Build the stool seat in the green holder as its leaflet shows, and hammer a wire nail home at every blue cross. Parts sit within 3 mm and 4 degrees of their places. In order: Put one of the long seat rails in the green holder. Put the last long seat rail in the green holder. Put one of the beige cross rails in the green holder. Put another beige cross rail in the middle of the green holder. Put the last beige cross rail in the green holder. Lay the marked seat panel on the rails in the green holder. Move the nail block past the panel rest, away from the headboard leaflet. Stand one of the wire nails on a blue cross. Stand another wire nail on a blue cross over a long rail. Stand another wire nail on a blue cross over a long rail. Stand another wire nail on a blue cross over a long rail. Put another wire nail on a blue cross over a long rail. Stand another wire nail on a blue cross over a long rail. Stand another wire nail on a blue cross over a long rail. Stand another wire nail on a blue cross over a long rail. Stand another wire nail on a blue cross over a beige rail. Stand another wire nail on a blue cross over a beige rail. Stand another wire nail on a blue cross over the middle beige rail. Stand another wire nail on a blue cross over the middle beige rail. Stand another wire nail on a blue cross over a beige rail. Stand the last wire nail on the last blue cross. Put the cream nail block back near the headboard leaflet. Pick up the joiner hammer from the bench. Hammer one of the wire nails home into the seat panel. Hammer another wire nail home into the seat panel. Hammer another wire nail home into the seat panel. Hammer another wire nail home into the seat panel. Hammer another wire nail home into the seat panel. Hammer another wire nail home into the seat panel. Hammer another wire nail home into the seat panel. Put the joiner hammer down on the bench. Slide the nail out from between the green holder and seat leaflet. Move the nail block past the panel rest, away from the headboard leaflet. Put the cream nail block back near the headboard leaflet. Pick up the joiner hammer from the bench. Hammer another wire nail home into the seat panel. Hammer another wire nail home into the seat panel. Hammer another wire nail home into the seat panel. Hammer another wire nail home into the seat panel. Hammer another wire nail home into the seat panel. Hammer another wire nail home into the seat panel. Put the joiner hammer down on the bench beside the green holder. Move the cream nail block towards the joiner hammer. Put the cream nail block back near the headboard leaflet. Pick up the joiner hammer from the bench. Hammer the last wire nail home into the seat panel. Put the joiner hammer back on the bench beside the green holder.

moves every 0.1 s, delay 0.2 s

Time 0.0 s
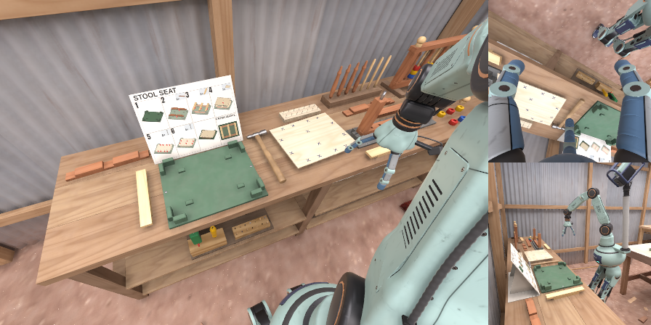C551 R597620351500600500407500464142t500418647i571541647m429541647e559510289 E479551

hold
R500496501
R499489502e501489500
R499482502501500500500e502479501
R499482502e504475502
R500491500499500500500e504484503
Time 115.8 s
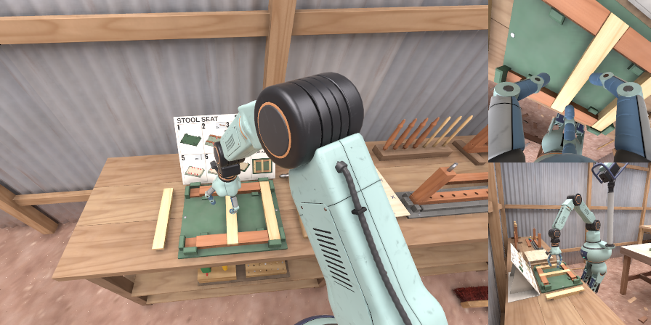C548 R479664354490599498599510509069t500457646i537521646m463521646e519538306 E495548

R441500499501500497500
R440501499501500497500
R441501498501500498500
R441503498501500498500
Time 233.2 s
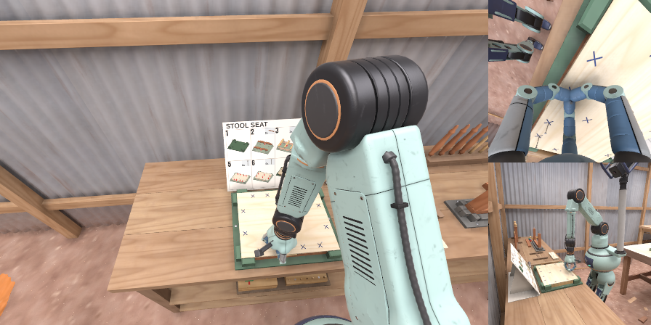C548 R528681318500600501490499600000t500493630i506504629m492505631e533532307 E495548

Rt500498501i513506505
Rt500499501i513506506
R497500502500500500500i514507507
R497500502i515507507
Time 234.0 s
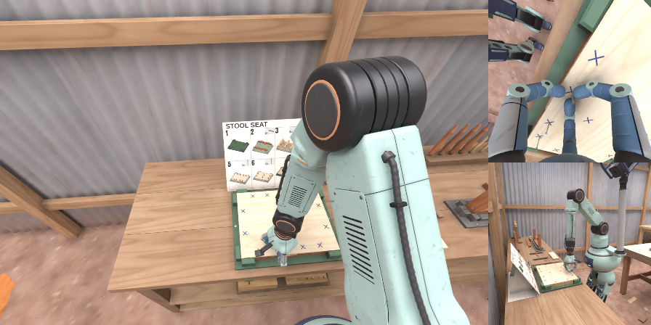C548 R528682318500600501491499600018t500484633i518510633m487508632e533533307 E495548

R501493501i493497499
R501486501i494497498
R500480499e505483484
R499466503
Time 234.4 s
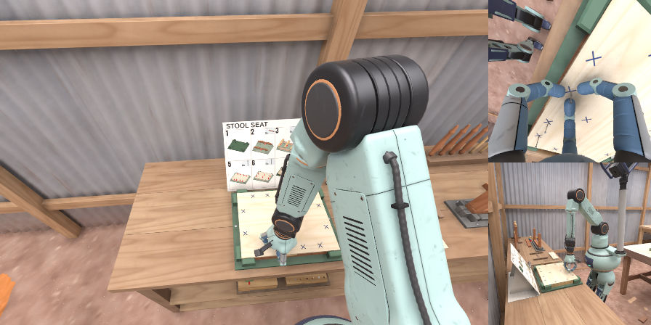C548 R528680318500600501491499600018t500484633i518510634m487508632e533531306 E495548

R503456496
R521455498
R545477503
R559491507
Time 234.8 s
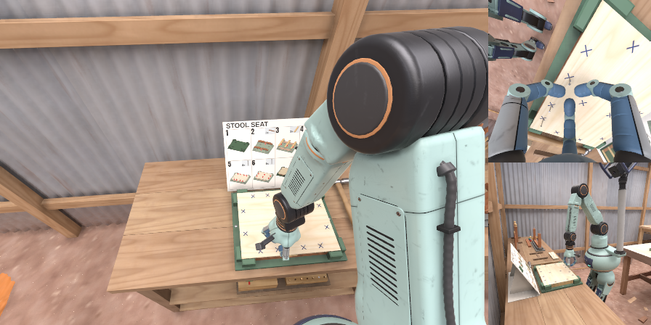C548 R529666318500600501491499600016t500484633i514508633m487508632e538520294 E495548

R564497503
R565499500
R565500501
R566501503
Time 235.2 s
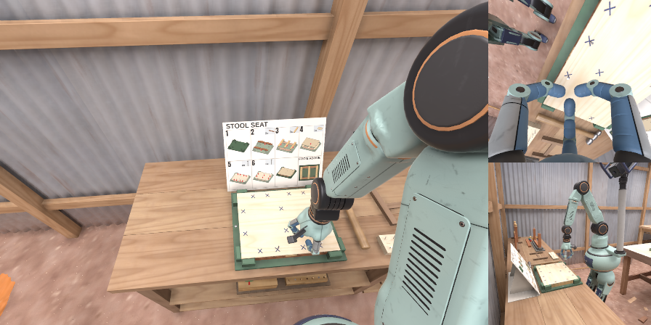C548 R551660319499600500490499600016t500484633i514508633m487508632e552516288 E495548

R567501503
R568501502499501499500
R567500502
R567500502
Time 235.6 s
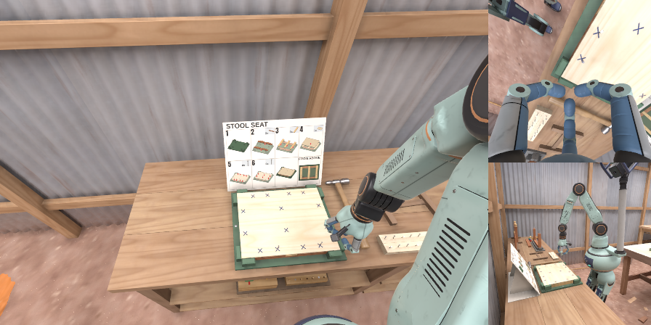C548 R580660321499600501490499600016t500484633i514508633m487508632e566517289 E495548

R566501502
R566501502
R566501502
R567500501
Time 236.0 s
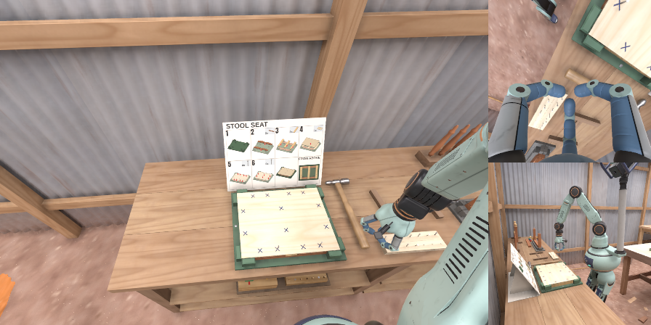C548 R608660322499600500491500600016t500484633i514508633m487508632e581522290 E495548

R566501501
R563507502
R556516502
R535529501
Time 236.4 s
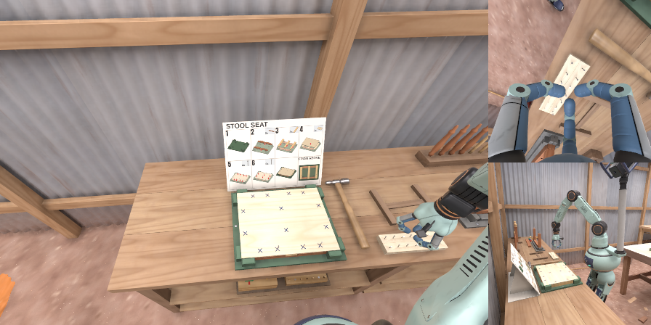C548 R636660324499600500491500600016t500484633i514508633m487508632e596529290 E495548

R513538500
R502535500
R500526499
R500514499
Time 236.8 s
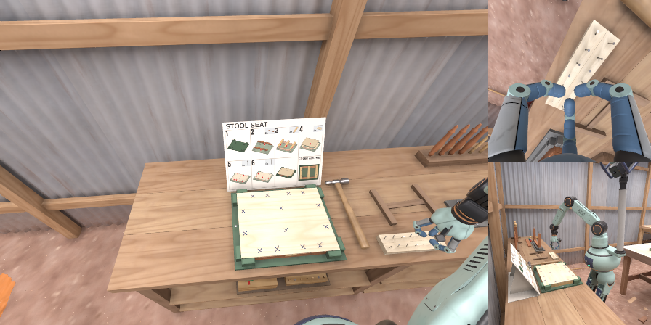C548 R652672325499600500491500600016t500484633i514508633m487508632e608541293 E495548

hold
hold
hold
hold
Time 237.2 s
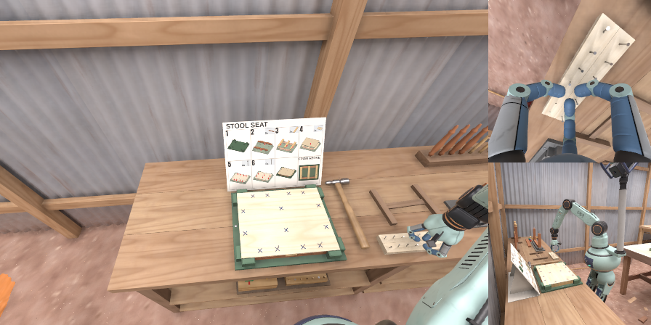C548 R652679324500600500491500600016t500484633i514508633m487508632e610546295 E495548

R500506500
R499512500
R499514500
R500513500
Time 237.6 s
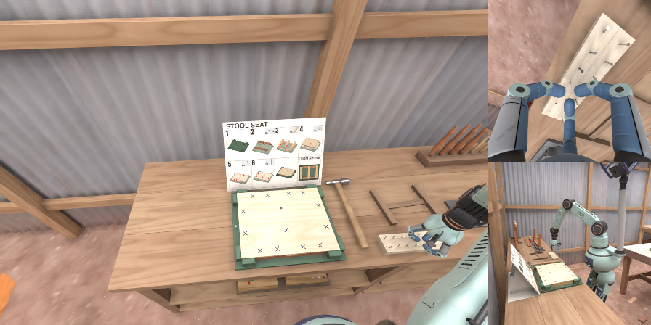C548 R652680324500600500491500600016t500484633i514508633m487508632e611546295 E495548

R500511500
R500510500
hold
hold
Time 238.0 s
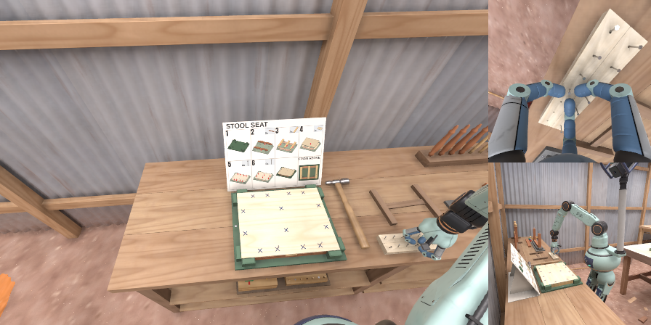C548 R652685324500600500491500600016t500484633i514508633m487508632e612550297 E495548

hold
R500500500t500504500i495497499m504498500
hold
Rt500504500i495497500m504498500
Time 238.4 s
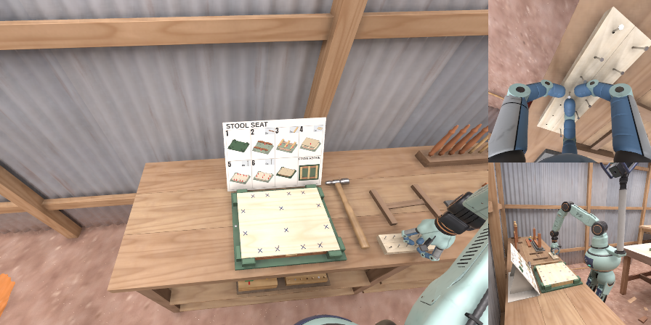C548 R652687324500600500491500600016t500484633i514508633m487508632e613551297 E495548

Rt500504500i496498500m504498500
Rt500504500i496498500m504498500
Rt500505500i496497500m504498500
Rt500505500i496497500m504497500
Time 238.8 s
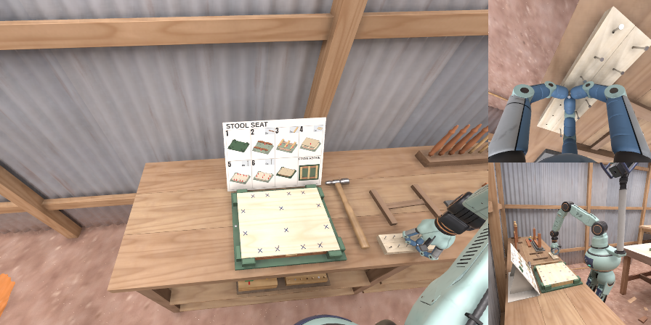C548 R652687324500600500491500600004t500490633i508505633m491505632e613551297 E495548

Rt500503498i496497497m504497497
Rt500510491i487492487m513492487
Rt500516485i479488476m521488477
Rt500517484i477487474m522487475
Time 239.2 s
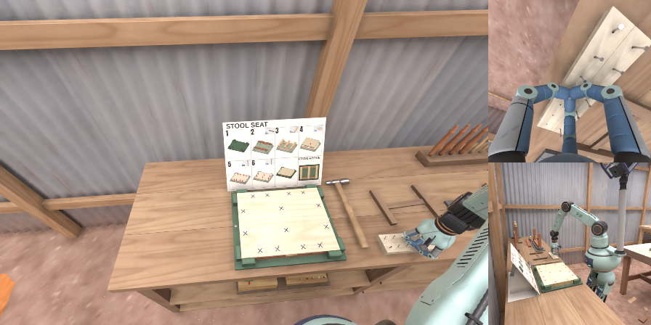C548 R652687324500600500491500600000t500493633i507503633m494504633e613551297 E495548

Rt500516486i478487476m522487477
hold
hold
R500493500
R500484500
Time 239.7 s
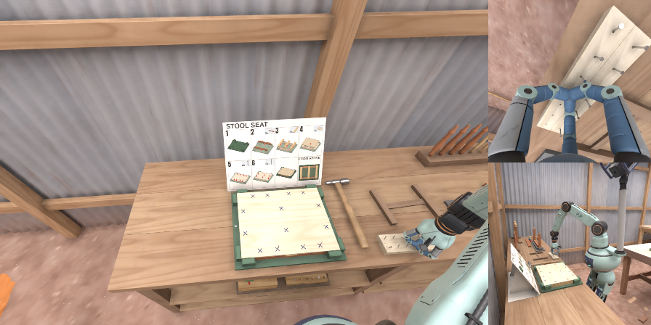C548 R652687324500600500491500600000t500494631i506503632m495503631e613551297 E495548

R500475500
R499468500
R497457500
R489452499
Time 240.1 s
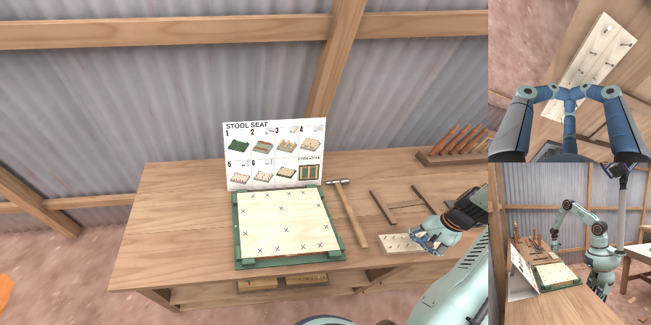C548 R652680324500600500491500600000t500494631i506503632m495503631e611547295 E495548

R468466498
R447485498
R437496498
R436499498
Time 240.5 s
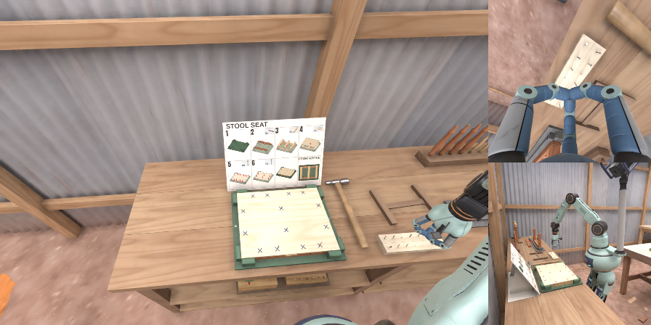C548 R642662324500600500491500600000t500494631i506503632m495503631e601533290 E495548

R436500497
R437500497
R437500498
R436500498
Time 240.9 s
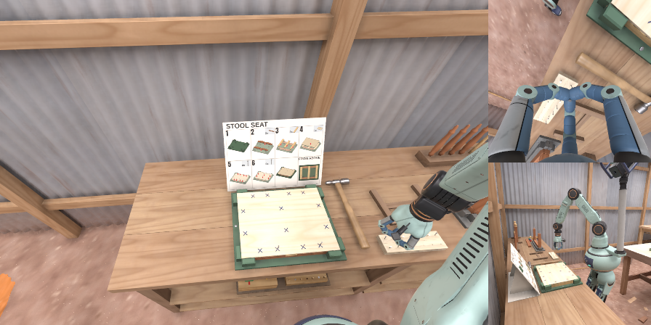C548 R618662323501600500491500600000t500494631i506503632m495503631e586524290 E495548

R436500497
R435500497
R435500497
R437500498
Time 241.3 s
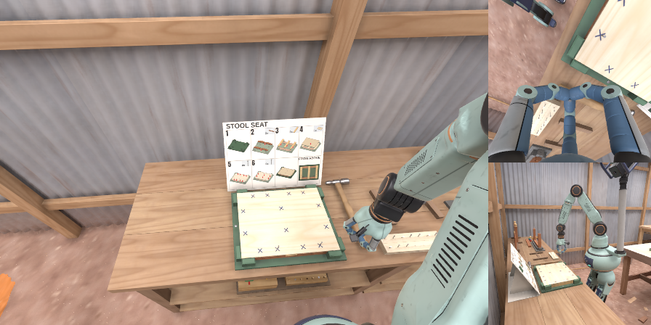C548 R586662321501600500491500600000t500494631i506503632m495503631e572519291 E495548

R437501498
R435500498
R435500498
R436500498
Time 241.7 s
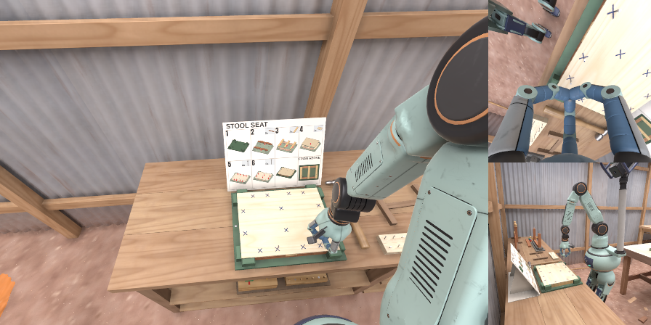C548 R558662319501600500491500600000t500494631i506503632m495503631e557517291 E495548

R435500498
R436501499500499501500
R440506499
R448512499500500501500
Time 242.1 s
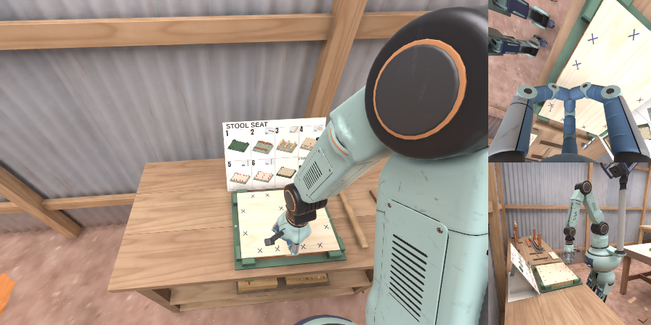C548 R534662318501600500491500600000t500494631i506503632m495503631e542517290 E495548

R469522499
R488530500
R498529501
R500522501
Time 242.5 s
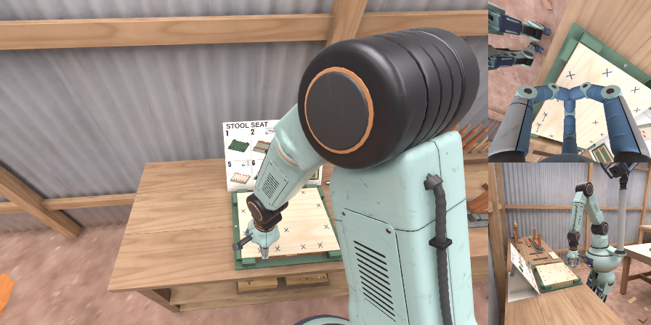C548 R513669317501600500491500600000t500494631i506503632m495503631e529522293 E495548

R500512500
hold
hold
Ri477488475m522488476
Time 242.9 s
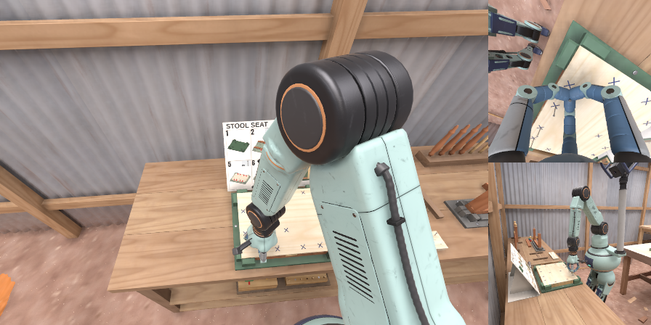C548 R513676317500600500491500600000t500494631i506503632m495503631e525529300 E495548

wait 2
R500505500
R501510501
R501510501
R500507501
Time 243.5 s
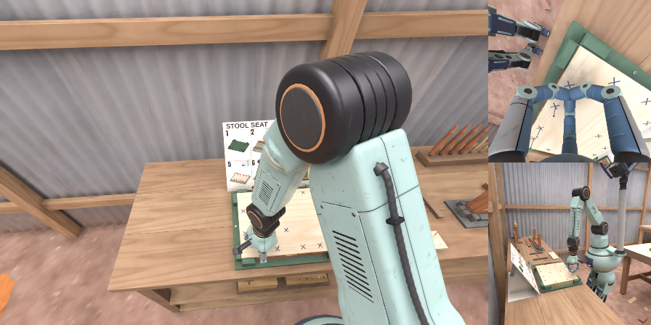C548 R513677317500600500491500600000t500494631i506503632m495503631e524530301 E495548

R500506500
R500506500
R500508500
R500510499
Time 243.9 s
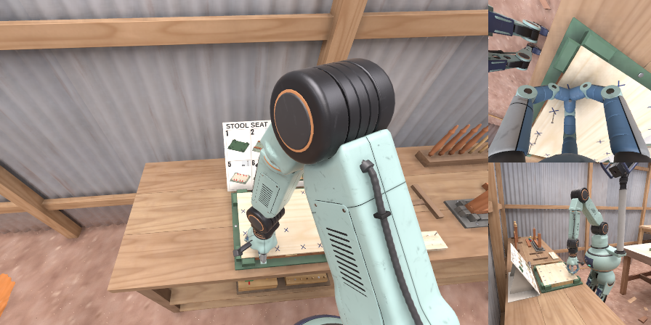C548 R513680317500600500491500600000t500494631i506503631m495504631e523532304 E495548

R499510500
Ri478488478m522487478
hold
hold
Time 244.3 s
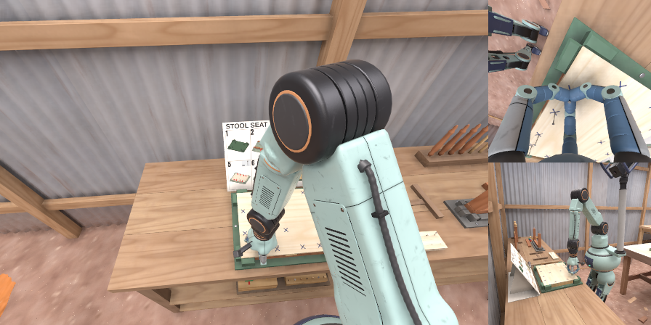C548 R513681317500600501491499600000t500494630i506503630m494504630e523533304 E495548

hold
hold
Rm522486479
hold
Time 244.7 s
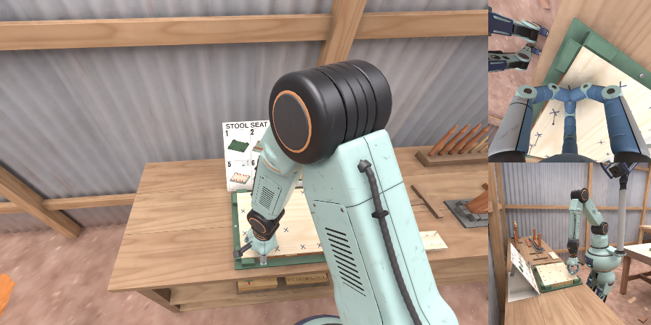C548 R513681317500600501491499600000t500494630i506503630m494504630e523533304 E495548

hold
R500509501
R500510501
hold
R500510502
hold
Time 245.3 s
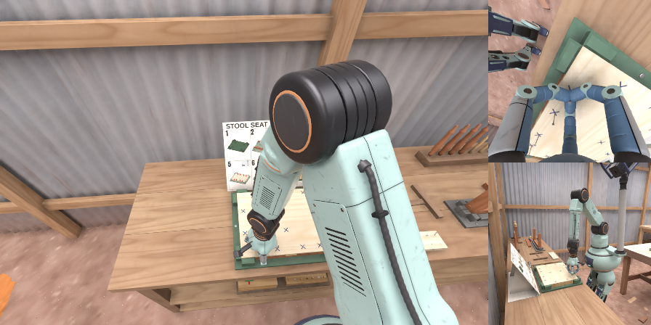C548 R513681317500600501491499600000t500494630i506503630m494504630e523533304 E495548

hold
hold
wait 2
R500511501
hold
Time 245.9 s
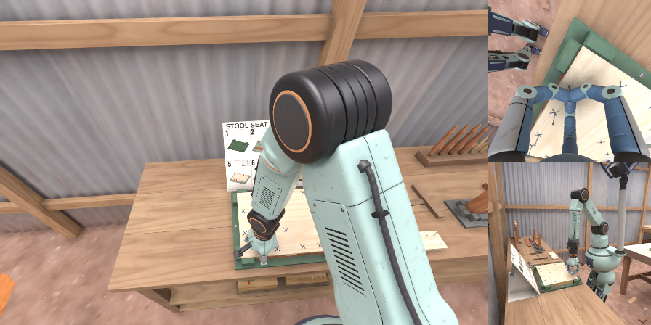C548 R513681317500600501491499600000t500494629i506503629m494504630e523533304 E495548

hold
hold
hold
R500512502
hold
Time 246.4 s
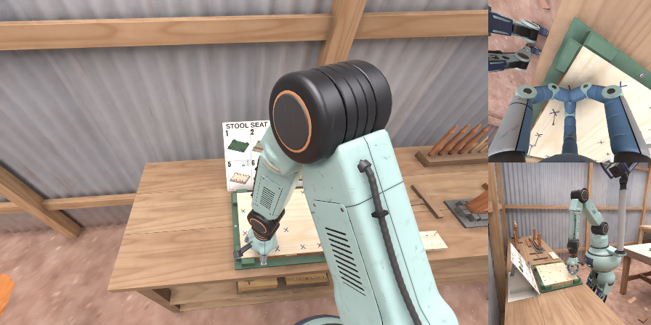C548 R513681317500600501491499600000t500494629i506503629m494504629e523533304 E495548

Ri478487480
hold
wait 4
R500511502
hold
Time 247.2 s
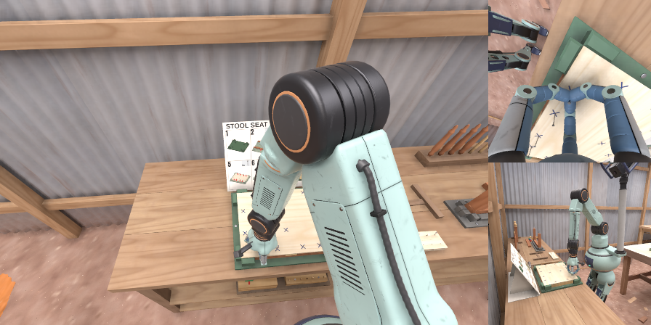C548 R513681317500600501491499600000t500494629i506503629m495504629e523533305 E495548

R500512501
hold
hold
hold
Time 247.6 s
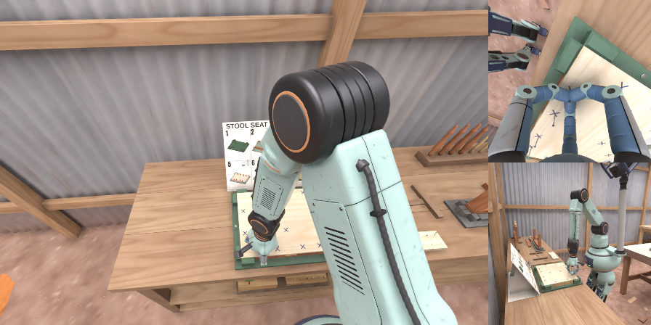C548 R513682317499600501491499600000t500494629i506503629m495504629e523533305 E495548

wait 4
R500512502
hold
hold
R500513502
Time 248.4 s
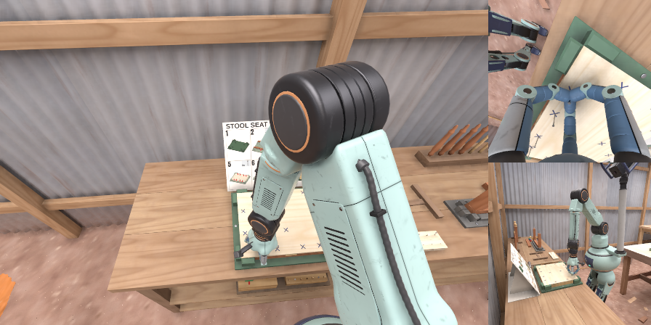C548 R513682317499600501491499600000t500494629i506503629m495504629e523533305 E495548

hold
hold
hold
hold
hold
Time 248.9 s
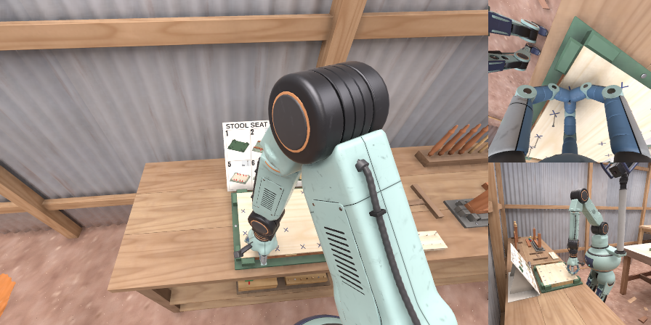C548 R513682317499600501491499600000t500494629i506503629m495504629e523533305 E495548

hold
hold
hold
R500513502
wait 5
R500513502
hold
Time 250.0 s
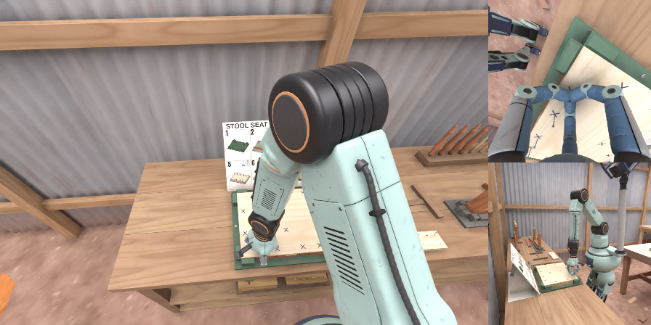C548 R513682317499600501491499600000t500494629i506503629m495504629e523533305 E495548

hold
R500510501
R500508501
R500505501
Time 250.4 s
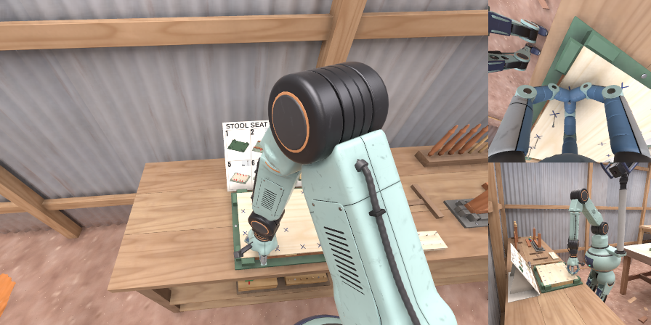C548 R513682317499600501491499600000t500494629i506503629m495504629e523534305 E495548

R500503500
R500503500
Rt500512490i483490484m517490484
Rt500504497i493496495m507496495
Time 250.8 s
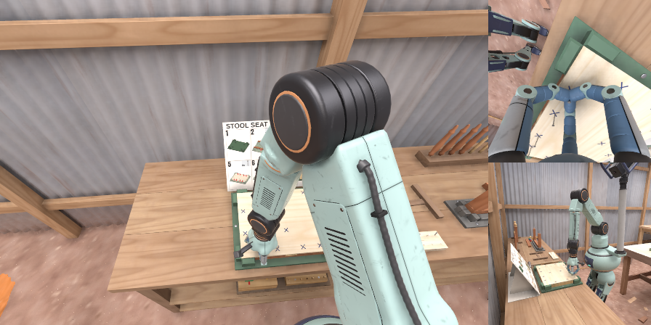C548 R513681317500600501491499600000t500494630i506503630m495504630e523533304 E495548

Rt500499500i501500500m499500500
Rt500497500i502502500m497502500
Rt500495500i504503500m496503500
Rt500493501i507505502m493505502
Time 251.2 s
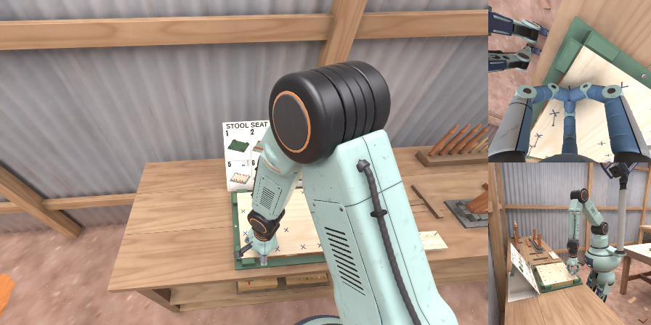C548 R513681317500600500491500600000t500493630i506503630m494503630e523533304 E495548

Rt500494502i509505504m493504502
Rt500496502i510506506m495502502
Rt500498501i511507507
Rt500498501i512507508
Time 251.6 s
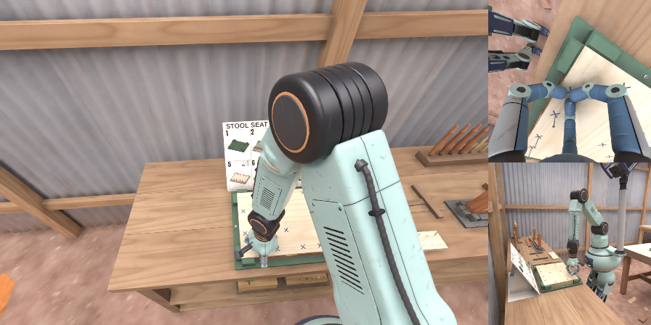C548 R513682316500600500491500600009t500486631i508505627m487508631e523534305 E495548

Ri513508509
Ri514508509
Ri515509509
R498500502i516509510
R497491502i517510511
R499479500i503502502
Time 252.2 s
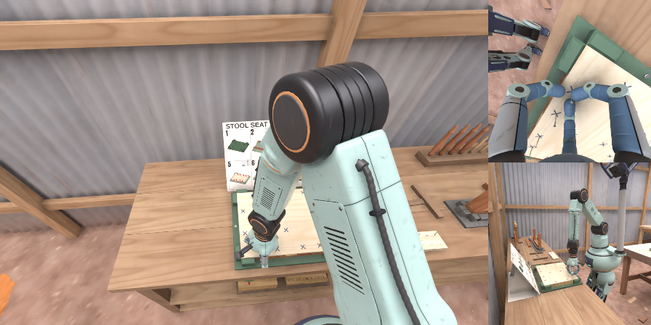C548 R514682316500600500491500600013t500484633i509506628m486508632e523533305 E495548

R500465499i494496497
R504457499i491494495
R520463500i493496496
R539474501
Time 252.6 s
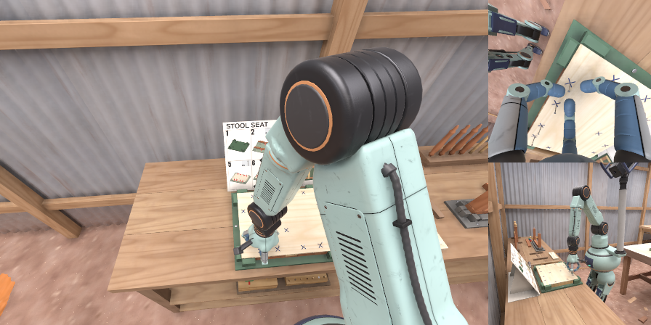C548 R513673317500600500491500600022t500484633i521512636m486508632e526526297 E495548

R553486503i498499499
R560496503
R562501502
R563501502
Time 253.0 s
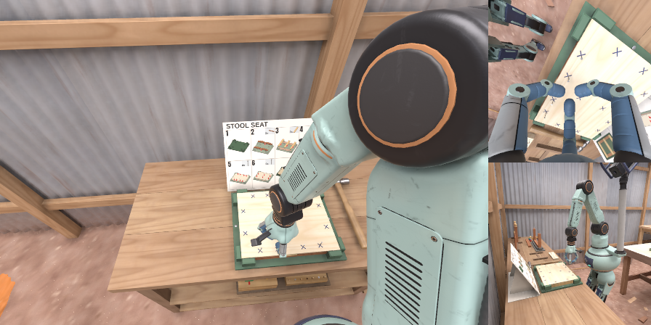C548 R525661317500600500491500600017t500484633i515509633m486508632e539516288 E495548

R563500503
R564500503
R564501502
R563501502
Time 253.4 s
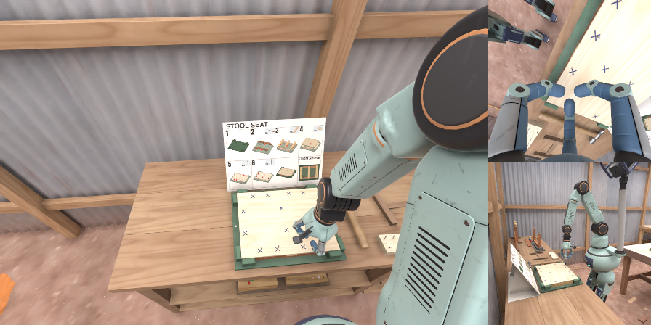C548 R555660319499600500491500600016t500484633i514508633m486508632e554516289 E495548

R564501502500501499500
R564501502
R564501502
R564502502
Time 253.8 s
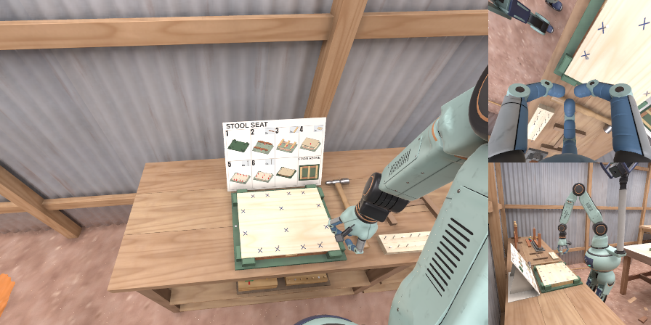C548 R582660321499600500491500600016t500484633i514508633m486508632e568518289 E495548

R564502503
R563501503
R563501502
R563502502
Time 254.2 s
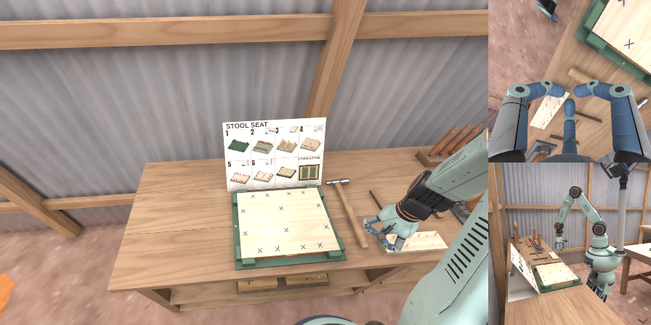C548 R610660322499600500491499600016t500484633i514508633m486508632e582522289 E495548

R559509502
R551518502
R531530501
R510538500
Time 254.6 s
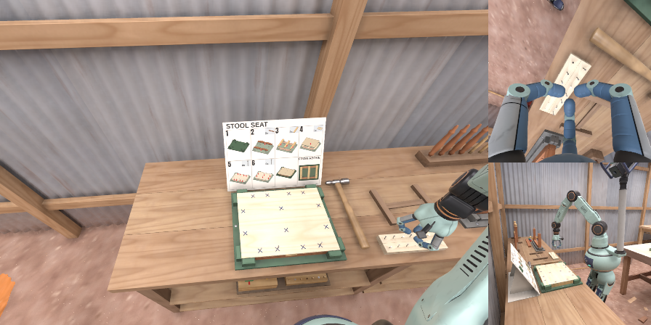C548 R636662323499600500491500600016t500484633i514508633m486508632e596530290 E495548

R501534500
R499524500
R500513500
R500504500
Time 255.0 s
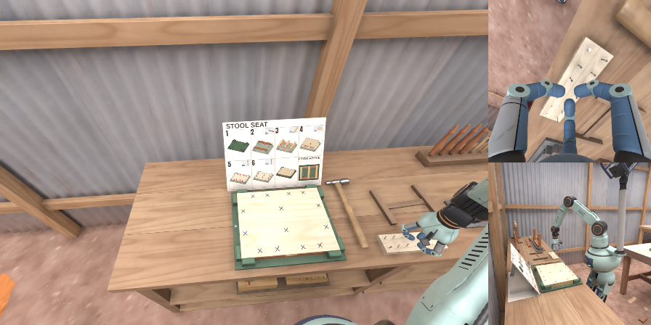C548 R645675324500600500491500600016t500484633i514508633m486508632e606541294 E495548

hold
hold
hold
R499506499
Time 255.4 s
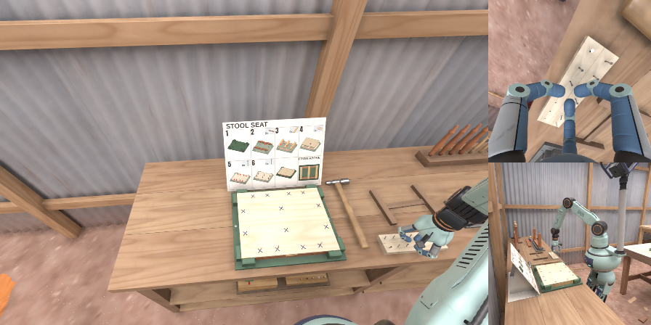C548 R644679324500600500491500600016t500484633i514508633m486508632e607543295 E495548

R498512499
R499514500
R500512500
R500511500
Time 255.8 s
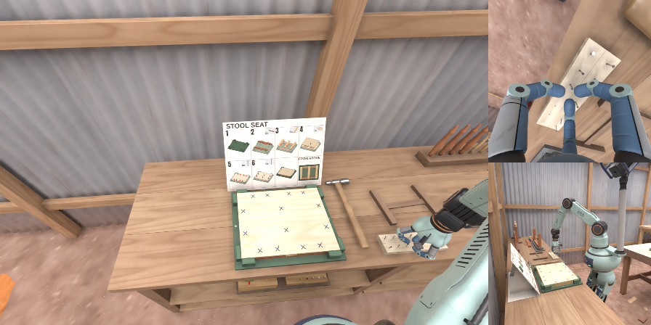C548 R644681323500600500491500600016t500484633i514508633m486508632e608544296 E495548

R500510500
R500506500
hold
R500500500
